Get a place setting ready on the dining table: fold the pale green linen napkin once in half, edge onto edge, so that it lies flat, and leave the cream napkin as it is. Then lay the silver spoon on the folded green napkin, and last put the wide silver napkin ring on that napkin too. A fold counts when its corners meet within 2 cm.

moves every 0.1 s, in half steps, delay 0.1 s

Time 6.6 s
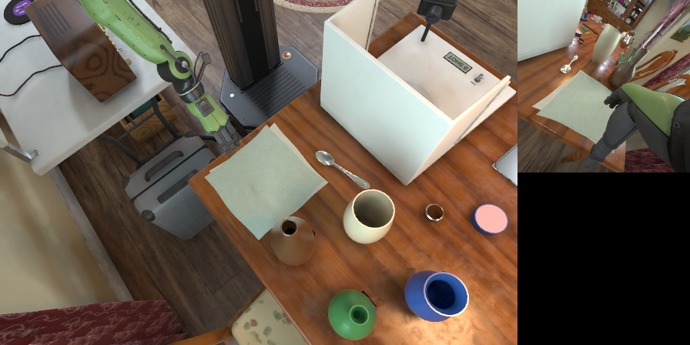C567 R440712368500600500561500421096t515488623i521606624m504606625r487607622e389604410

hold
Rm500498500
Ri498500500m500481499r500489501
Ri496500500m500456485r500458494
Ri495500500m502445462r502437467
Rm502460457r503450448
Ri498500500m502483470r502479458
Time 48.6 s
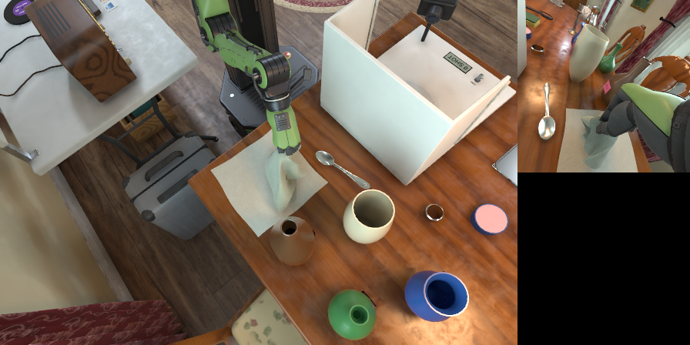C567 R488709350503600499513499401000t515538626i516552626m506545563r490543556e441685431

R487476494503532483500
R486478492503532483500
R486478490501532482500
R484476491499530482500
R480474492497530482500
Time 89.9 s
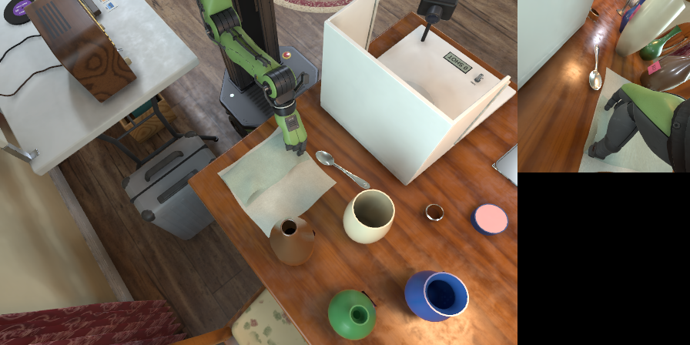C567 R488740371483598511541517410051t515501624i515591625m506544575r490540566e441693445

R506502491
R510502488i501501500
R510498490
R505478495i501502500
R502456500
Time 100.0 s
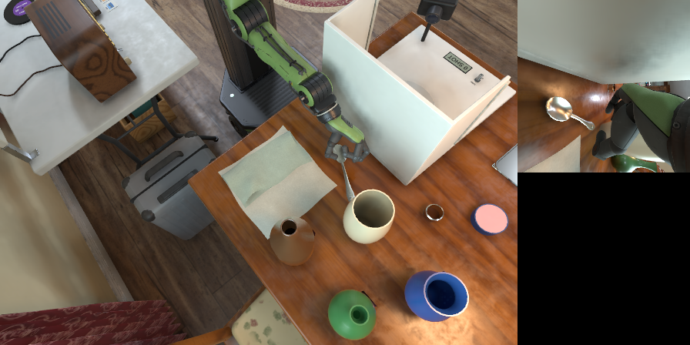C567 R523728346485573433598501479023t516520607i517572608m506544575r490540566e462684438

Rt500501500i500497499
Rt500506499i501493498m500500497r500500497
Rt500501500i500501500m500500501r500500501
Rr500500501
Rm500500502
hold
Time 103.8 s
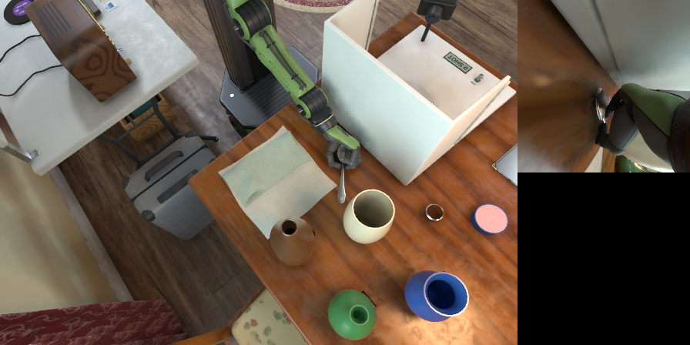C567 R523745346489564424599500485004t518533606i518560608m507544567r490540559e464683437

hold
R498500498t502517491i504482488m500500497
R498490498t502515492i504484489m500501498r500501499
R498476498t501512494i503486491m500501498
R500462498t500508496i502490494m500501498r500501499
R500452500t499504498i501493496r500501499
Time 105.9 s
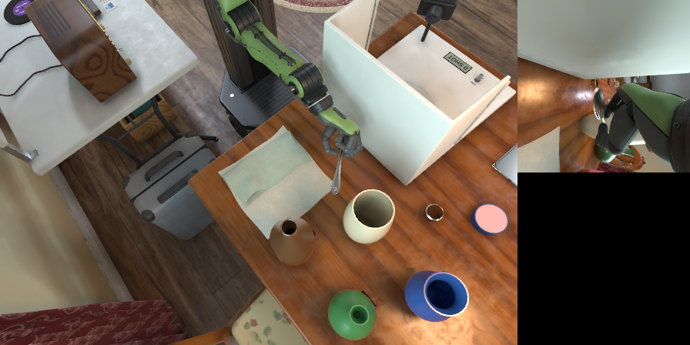C567 R519713343489567427596487474005t518533606i518559608m507545563r490543555e456688441

R484466499517522474500
R489476496520520476500
R494468491519520474500
R502458487517520472500
R505448485515520473500
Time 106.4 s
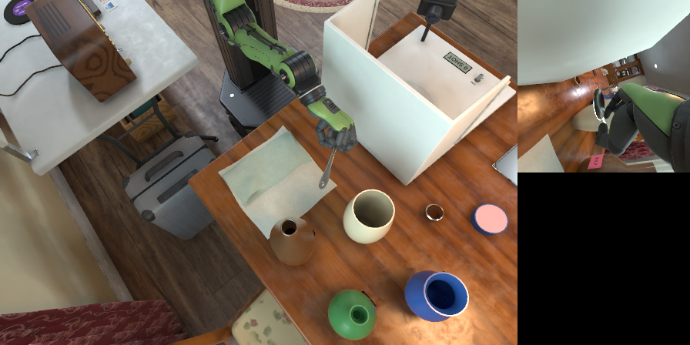C567 R515702343494580440583471453005t518533606i518559608m507545563r490543555e454687437

R509438482513520471500
R513432481512520469500
R515426481510518468500
R515420481508518468500
R517418481508516466500
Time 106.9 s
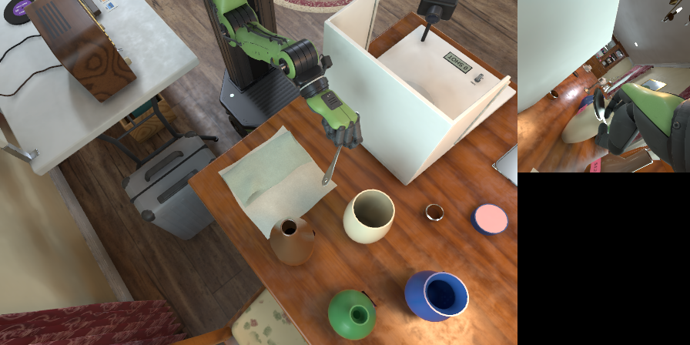C567 R518685338508587450563457435005t518533606i518559608m507545563r490543555e456681431

R517418482508516466500
R517420484507514464500
R518420486505514464500
R518422486505512464500
R518424488507512464500
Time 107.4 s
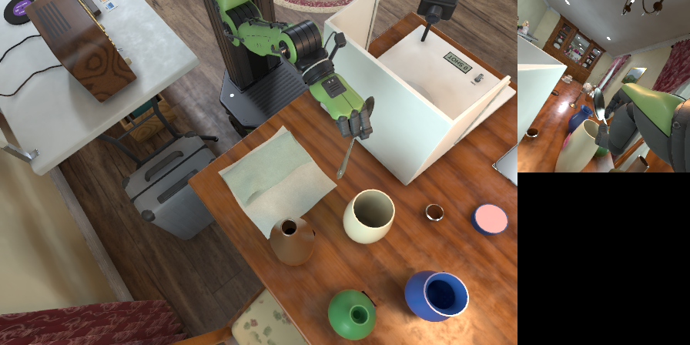C567 R523664334529584454537446425005t518533606i518559608m507545563r490543555e461673424

R520430488510510466500
R520436490512510465500
R520440490514510465500
R522442488514510465500
R524444487514508467500
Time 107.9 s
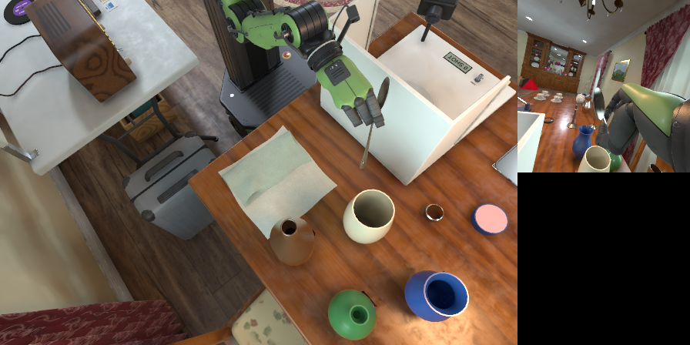C567 R530645331551575458511446417005t518533606i518559608m507545563r490543555e465665419

R524448489516508466500t499507497i502489493
R524452489518508468500t499503499i502492495
R526454489520508468500t499502499i502493496
R529454490520508468500
R531456492521506470500i501494496
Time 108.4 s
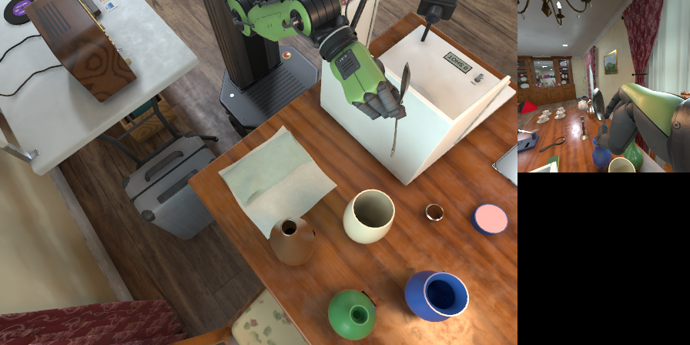C567 R537631328570563465490460409005t517532607i519559608m507545563r490543555e471655416

R533458494523506471500
R533460494523506471500
R532462496521506472500
R528466499520506476500
R520474500515504483500
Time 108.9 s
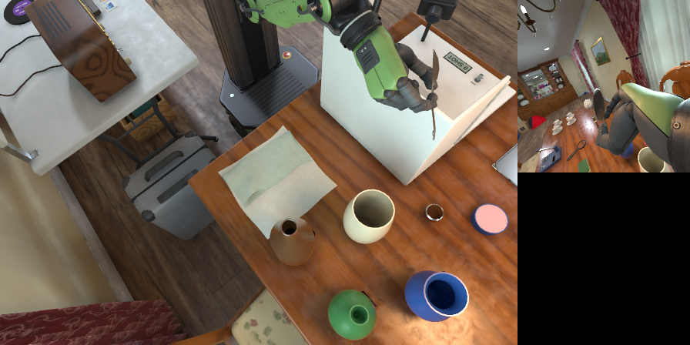C567 R547620326583548472476484404005t517532607i518559608m507545563r490543555e477643414

R515482501510502490500
hold
hold
R500500500500500500500
R500500500
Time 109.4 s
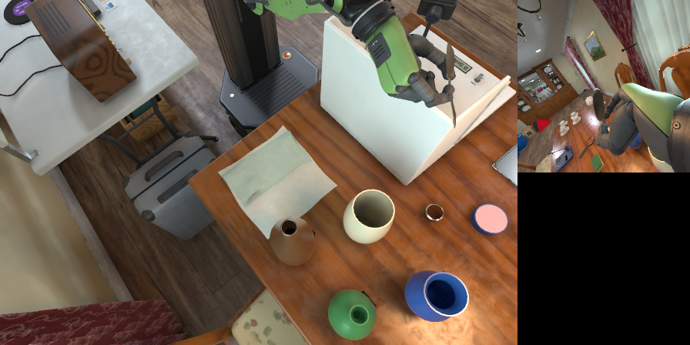C567 R550615327587543474474495404005t517532607i518559608m507545563r490543555e479638413

hold
R500504500
R500510500e500510500
R500518500e500520500
R500524500e500528500
R500530500e500532500
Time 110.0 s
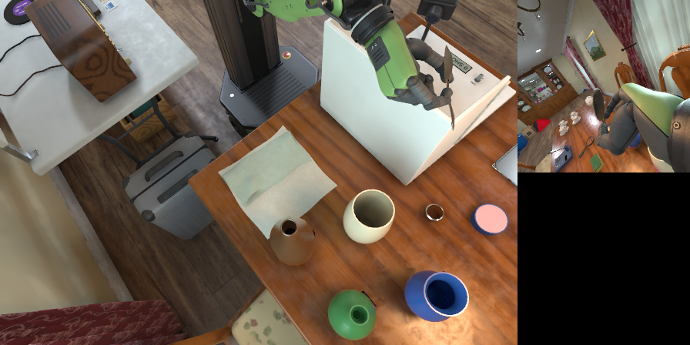C567 R550618326587543474473495404005t517532607i518559608m507545563r490543555e479641413

R500538502e500538500
R500544502e498544502
R500550500e498548502
R500552500e498550502
R500546500e500546500
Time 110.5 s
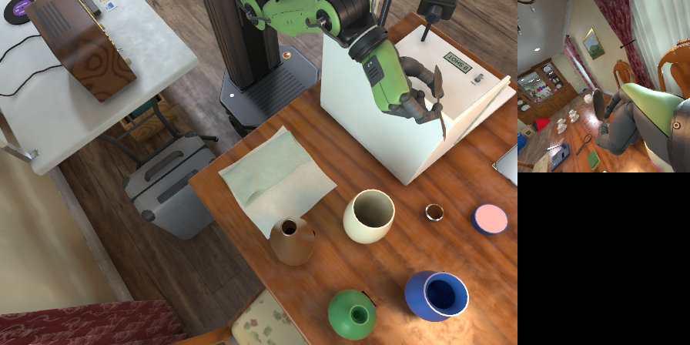C567 R550629326587543474474495404005t517532607i518559608m507545563r490543555e479651414

R500540500e500544500
R500542502e500544500
R500540502e500542500
R500540500e500542500
R500544500e500546500
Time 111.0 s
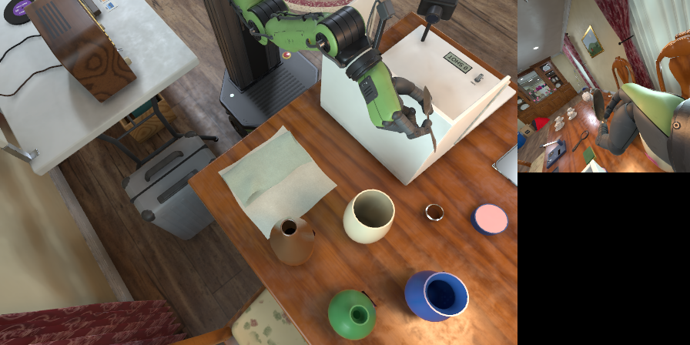C567 R550641327587543474474495404005t517532607i518559608m507545563r490543555e479663414

R500548500e500548500
R500548500e500548500
R500546500e500546500
R500542500e500544500
R500542500e500544500
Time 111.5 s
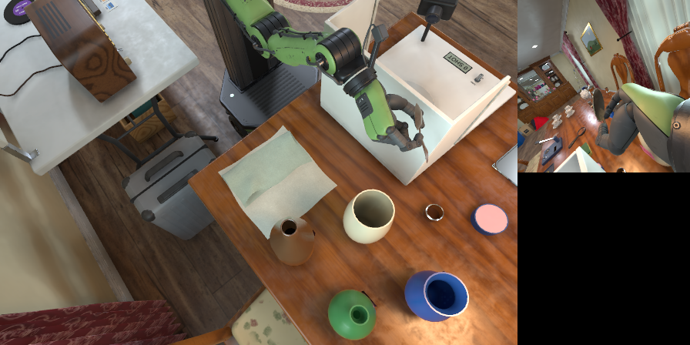C567 R550654326587543474473495404005t517532607i518559608m507545563r490543555e479676414

R500544502e500546500
R500546502e500548500
R500548500e500548500
R500546500e500546500
R500546500e500546500
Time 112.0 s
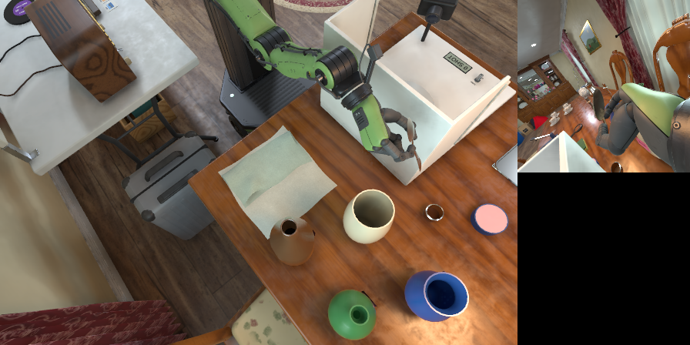C567 R550666326587543474473495404005t517532607i518559608m507545563r490543555e479688414

R500544502e500546500
R500544500e500544500
R500542500t500503498i501495497e500544500
R500544500e500546500
R500546500e500546500
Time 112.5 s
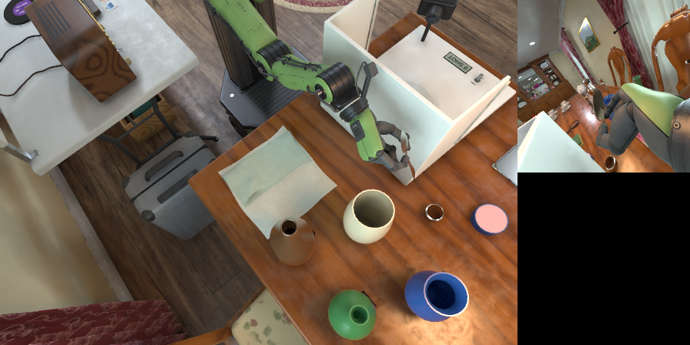C567 R550678326587543474473495404005t517532607i518559608m507545563r490543555e479700414

R500546500e500546500
R500544502e500544500
R500540502e500542500
R500538500e500540500
R500542500e500544500
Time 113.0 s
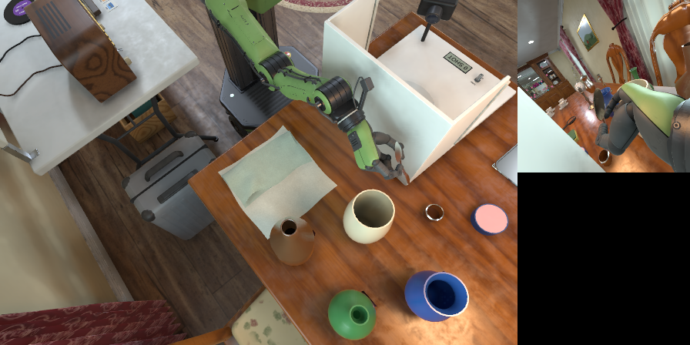C567 R550690326587543474473495404005t517532607i518559608m507545563r490543555e479712414

R500542500e500544500
R500538500e500542500
R500530500e502534498
R500524502
R500516502e500516500
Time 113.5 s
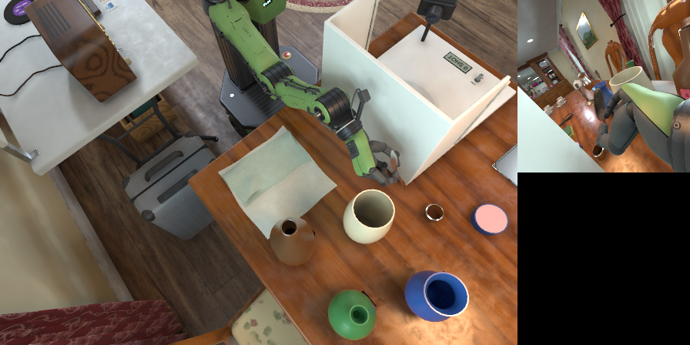C567 R550700326587543474473495404005t517532607i518559608m507545563r490543555e479723413

hold
hold
hold
R500502500
hold
hold
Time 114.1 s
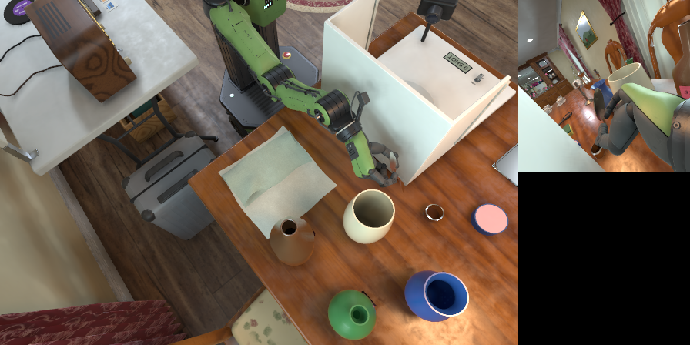C567 R550702327587543474474495404005t517532607i518559608m507545563r490543555e479725413

R502502500498500498500
R507506497495500497500
R519512492492498491500
R531518490487498486500
R536518487482498481500
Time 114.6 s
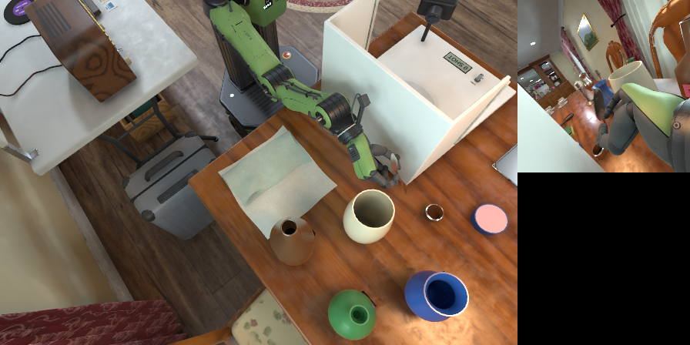C567 R552703326588539473474492404005t517532607i518559608m507545563r490543555e479726414

R534514485479498477500
R530518486481498477500
R528528486485498476500
R524532487488498480500
R518534488487498484500t501503498
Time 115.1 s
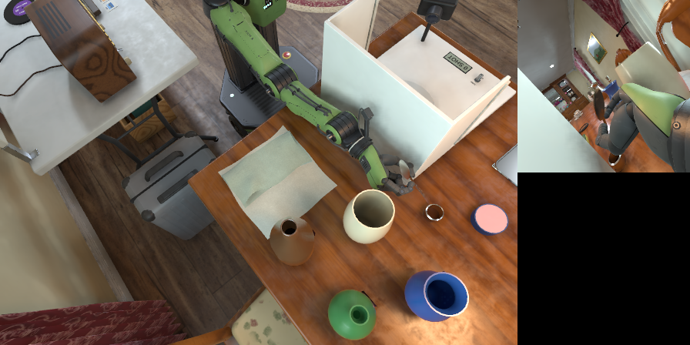C567 R561708322594517471473482405005t517532607i518559608m507545563r490543555e481727416

R512526490487500486500t501504498i501494497
R509516492488500488500
R504512497492500491500
R500522500t500506497i501493496
R498530500t500505498i501494497
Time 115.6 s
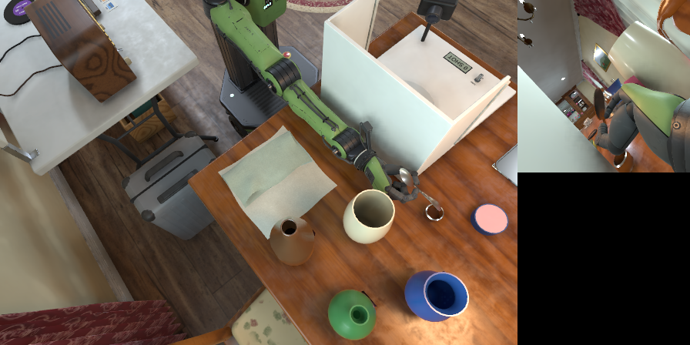C567 R565714320596502470472476407005t518532607i518559608m507545563r490543555e483720415

R498528500502500502500t500503498i501495497
R498526500503500504500
R500522502503500504500
R500516502
R500510502e498512502
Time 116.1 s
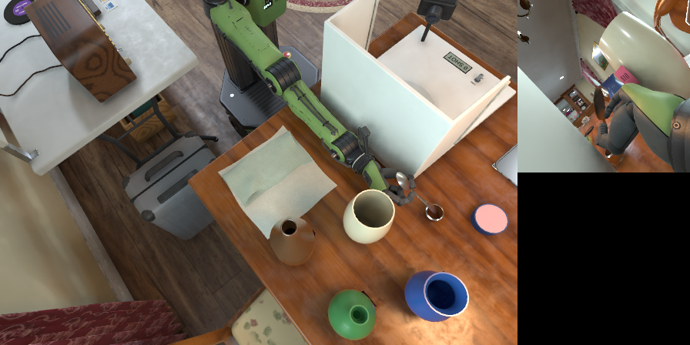C567 R564721320595504470472477407005t518532607i518559608m507545563r490543555e483719414

R498506500500500502500
hold
hold
hold
hold
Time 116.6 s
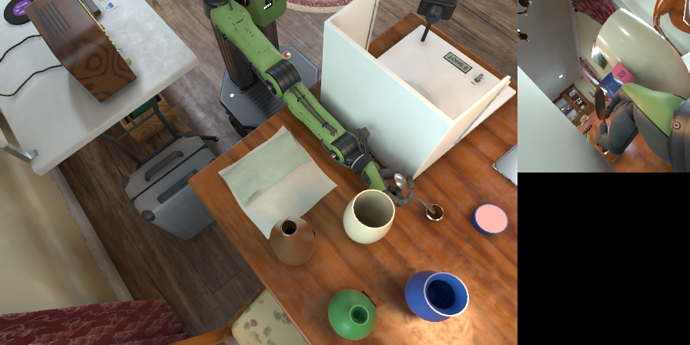C567 R564723320595505470472477407005t518532607i518559608m507545563r490543555e482722415

hold
R502498500
R502496500
hold
hold
R502498500502500502500
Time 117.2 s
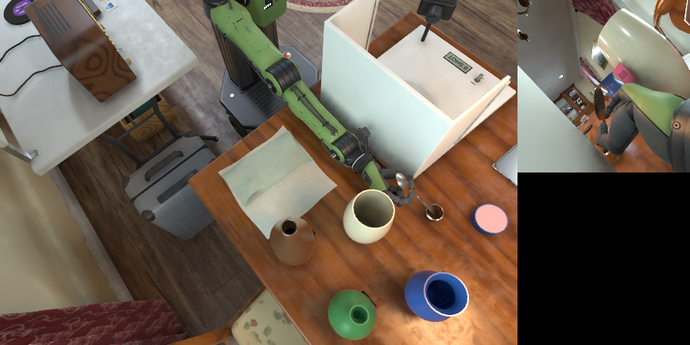C567 R564723320595505470472477407005t518532607i518559608m507545563r490543555e483720415

R502496500503500504500
R500490498505500507500
R498490500510500510500
R491488504510500512500
R485488509511502514500
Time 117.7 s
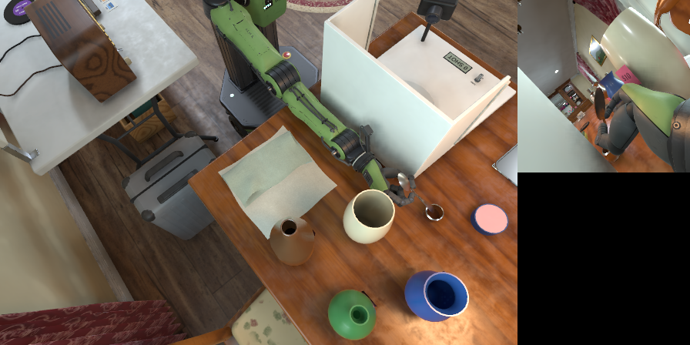C567 R564721320595513471473481406005t518532607i518559608m507545563r490543555e482724415

R481488508514502511500
R479490508516502509500
R477488508517502513500t499503498
R473486509518502517500
R469484510516502521500
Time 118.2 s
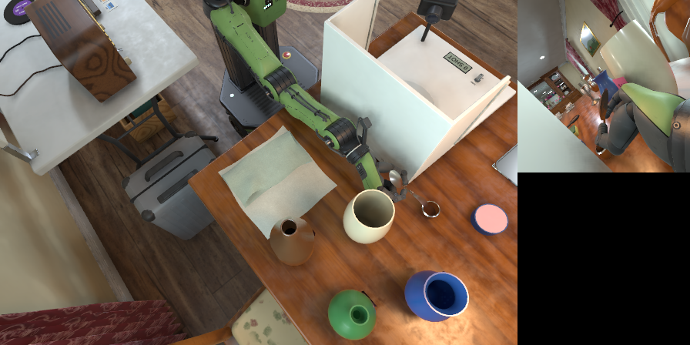C567 R559719322592528472473491404005t518533606i518559608m507545563r490543555e480731416

R468486512515500524500
R464488513515500524500t500504497i501494497
R462490513514502522500t500506497i501493497
R460492514512502520500i501492496
R458492514512500520500t500508496i502491495
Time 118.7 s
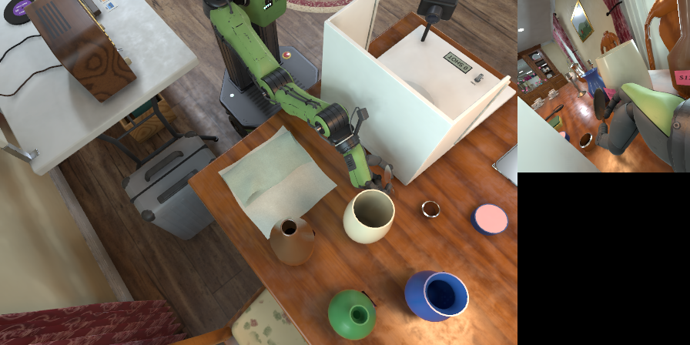C567 R549716325584549476473499404005t517533607i518559608m507545563r490543555e478730414

R456492515510500520500t500507496i502492496
R458492516508500519500t500508495i502491495
R458494516508498519500t500507496i501492496
R458496516508498519500t500505497i500493496
R460496516507500515500t500507496i501492495
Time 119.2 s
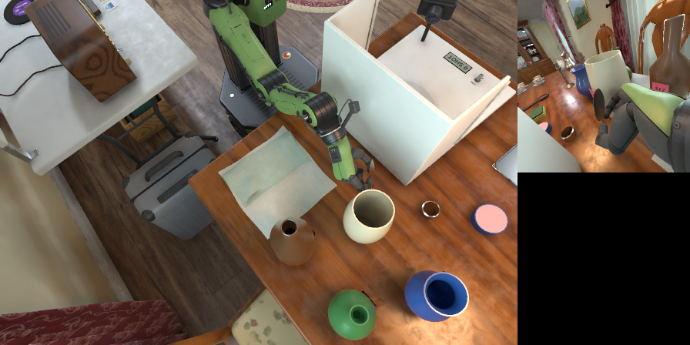C567 R537715329573565481473502404004t517533607i519559608m507545563r490543555e475730412

R464496515505500513500t500506497i501493496
R468498514505498513500t500504497i501494497
R472498512504500511500t500503498i501495498
R481500508503500507500
R489500506
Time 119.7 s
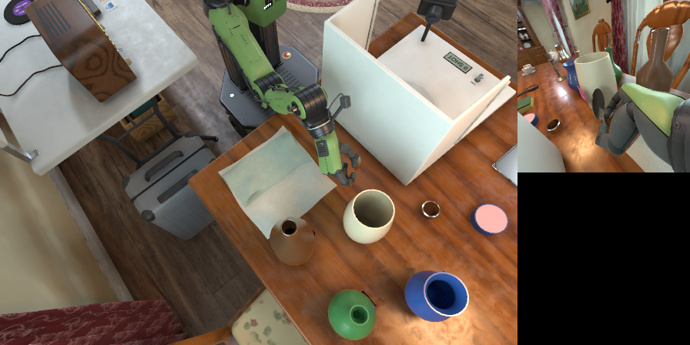C567 R527715333566574484473503404004t517533607i518559608m507545563r490543555e472730411

hold
hold
hold
R504492499500500498500
R511484496497502493500
R527472493493502485500
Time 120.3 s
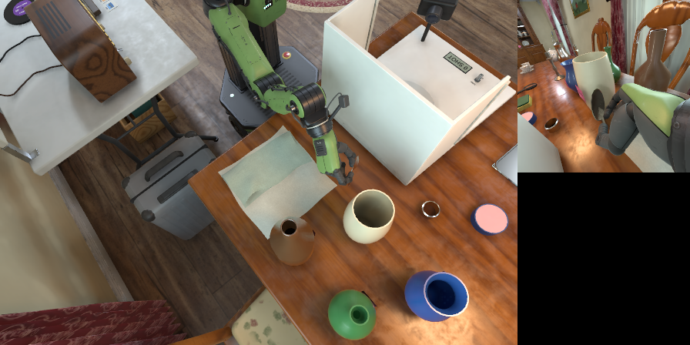C567 R527715334565574484473503404004t517533607i518559608m507545563r490543555e471730410

R542466488490502478500
R559470480486502472500
R571482476484500468500t500504497
R574494474483500467500
R570502474486500468500t500505497i501493497
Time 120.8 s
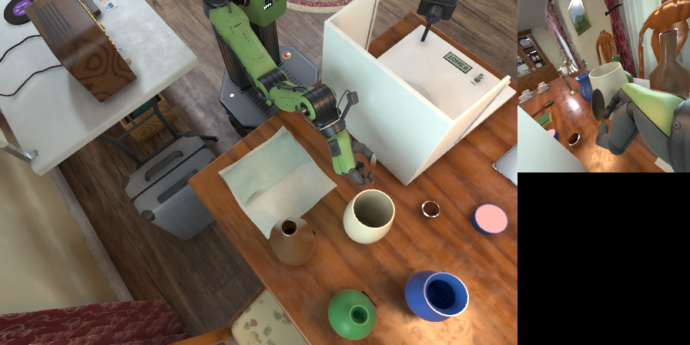C567 R540707329579557477472499404004t517533607i518559608m507545563r490543555e476728412

R563508476486498470500t500506497i501492496
R553510478485498472500t501507496i502491495
R543514482483498473500t501508495i502490494
R534516487481498473500t501510495
R529526490481498477500t501510494
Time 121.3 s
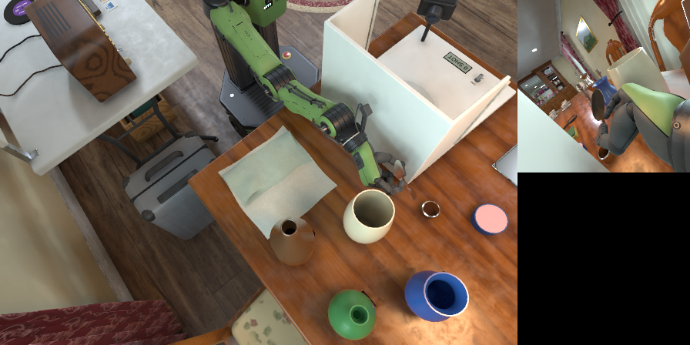C567 R556708323591530472473493404004t517533607i518559608m507545563r490543555e480727415

R525534491484498481500t501506496i502493496
R523536492490498488500t500503497i501495497
R521530492
R513524493498498500500t500504497
R506524497501500504500t500503498
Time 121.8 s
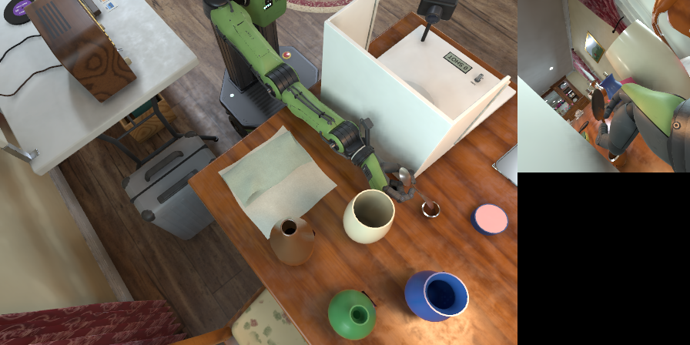C567 R564716320595514471473486405004t517533606i518559608m507545563r490543555e482726416

R502526498
R500520498
R500512500500500502500
R500508500503500504500
R500502500503500506500
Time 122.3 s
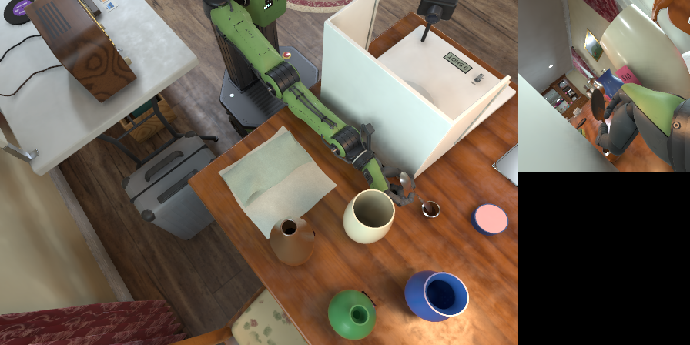C567 R564721320595516472474486405004t517533607i518559608m507545563r490543555e482725415

R498496502503500507500
R496492503503500507500
R496494503503500507500
R496494503503500506500
R496494503505500505500
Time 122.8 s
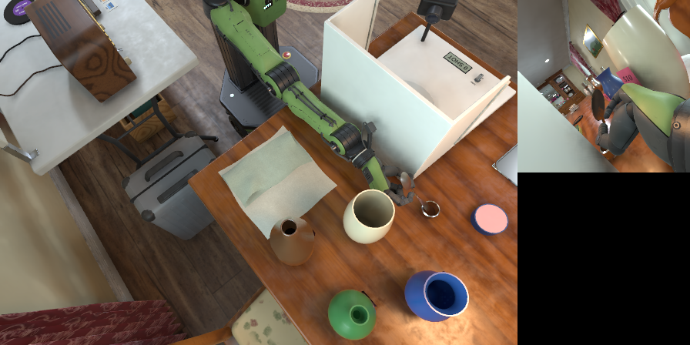C567 R564721320593522472475487404004t517533607i518559608m507545563r490543555e482725415

R494494503505500505500
R494496503503500506500
R494498503503500504500
R494498503503500504500
hold
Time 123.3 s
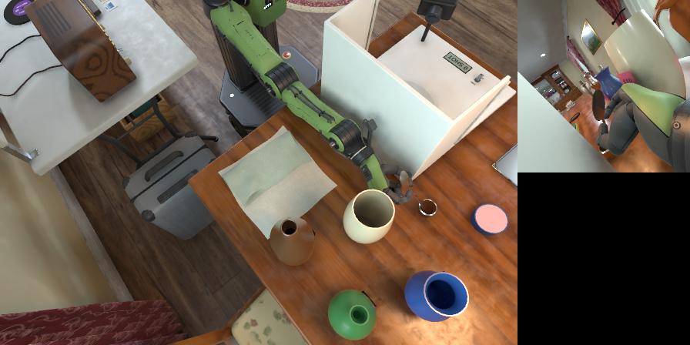C567 R562720321592528473475490404004t517533607i518559608m507545563r490543555e481726415

hold
hold
hold
hold
R500498500502500500500
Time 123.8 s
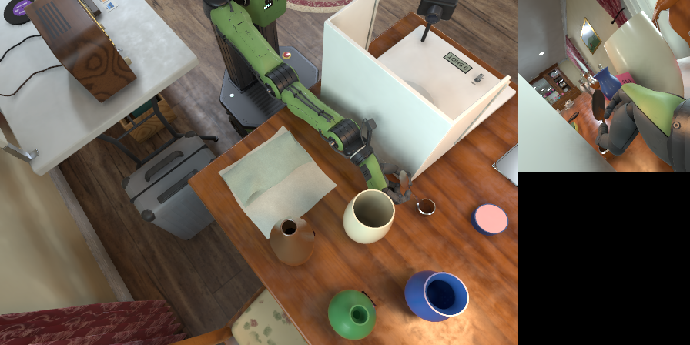C567 R562720321592529473475490404004t517533607i518559608m507545563r490543555e481727416

R498498500504500499500
R494498503508502500500
R491498504511502502500
R489496504509502504500
R489496504509502506500
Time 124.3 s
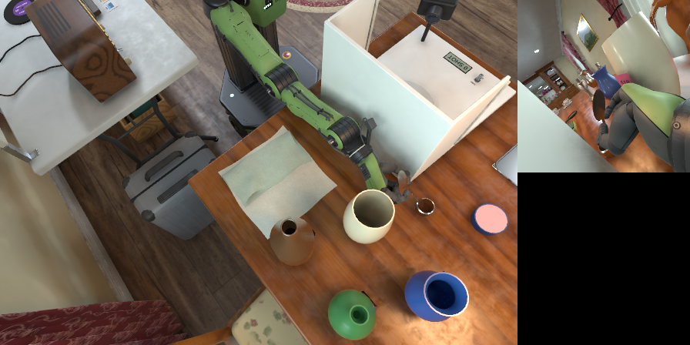C567 R561720322592530474474495404004t517533607i518559608m507545563r490543555e481727415

R489496504508500509500
R489494504504500509500
R487492507502500510500
R487494507502498512500
R485494507505498513500
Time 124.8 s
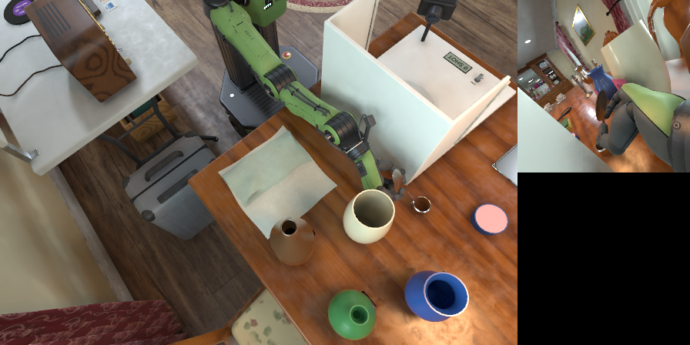C567 R558719323589538475474498404004t517533607i518559608m507545563r490543555e480728415

R485494505505500513500
R483492505505500513500
R483494505507500513500
R481494508506500511500
R479496508504500511500
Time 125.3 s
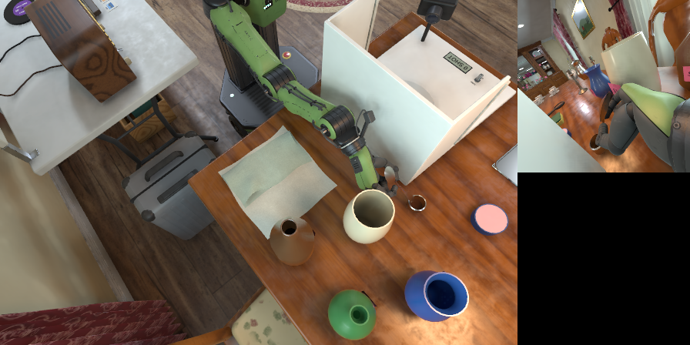C567 R553718324584550478475500403004t517533607i518559608m507545563r490543555e479726414

R479496508502498512500
R479494508502498510500t501504497i501496498
R478494510504500509500
R476496511504500509500
R476496511502498512500
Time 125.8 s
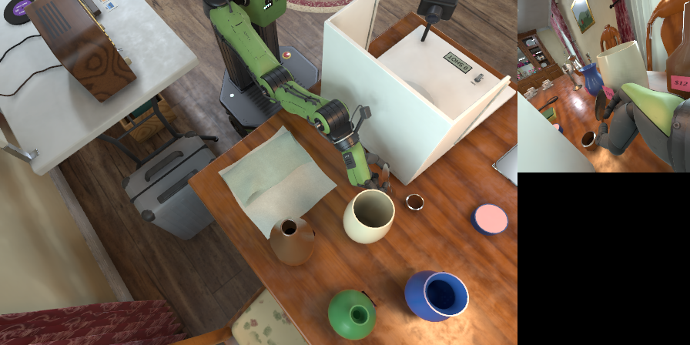C567 R547717327579558480475500403004t517533606i518559608m507545563r490543555e478727413

R476496511502498512500
R474496511504500509500
R472496512504500509500
R472498512502498512500
R472498512502498512500
